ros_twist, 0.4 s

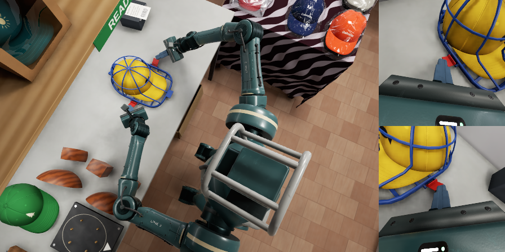R 550 -448 36, 73 39 -56, 66 -58 47, 0. L 569 -150 34, 60 -47 -64, -68 -73 -10, 0. Base. Camera 188 68 1108, 8 -22 -97, -93 -37 1

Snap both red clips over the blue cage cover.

right_twist: {linear: {x: 0.005, y: 0.055, z: 0.011}, angular: {x: 0.00, y: 0.00, z: 0.00}}
right_gripper: {position: 0.000}
left_twist: {linear: {x: -0.002, y: -0.054, z: 0.010}, angular: {x: 0.00, y: 0.00, z: 0.00}}
left_gripper: {position: 0.000}
cmd_vel: {linear: {x: 0.000, y: 0.000}, angular: {z: 0.000}}
